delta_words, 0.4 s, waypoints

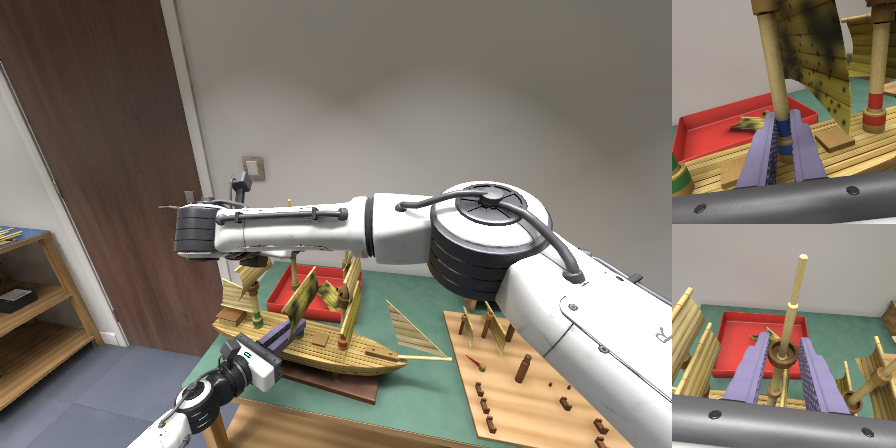R -96 266 494, 25 51 82, 96 0 -29, 34. L -98 492 492, 56 9 83, 83 0 -56, 15. Base. Camera 623, 0 40 92, 100 0 0

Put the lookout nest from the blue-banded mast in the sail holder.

R right 7 up 149 away 2 tipaway 0 close 33 L close 15 B500500500
